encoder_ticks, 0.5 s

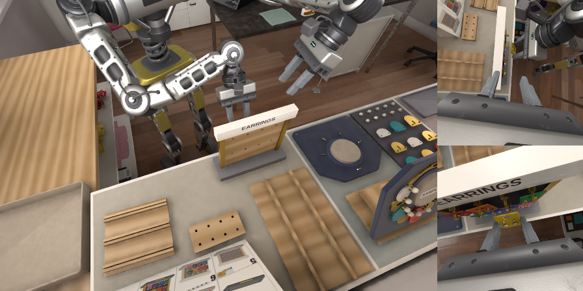R joints 57 5 -61 90 27 -110 81, 497 -14 985, 40 -15 -91, -36 -93 0, 41. L joints 91 9 -67 31 101 -106 -92, 569 86 1126, -24 -44 -87, -88 48 0, 45. Torso joints 482. Base. Camera 786 -333 1491, -43 34 -83, 65 76 -3
2694,2106,1352,3075,2360,802,2972,41,3085,2154,1291,2396,3194,845,1003,45,482,0,0,2048

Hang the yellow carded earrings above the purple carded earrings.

2698,2113,1358,3059,2362,819,2956,40,3085,2154,1291,2396,3194,845,1003,45,482,0,0,2048
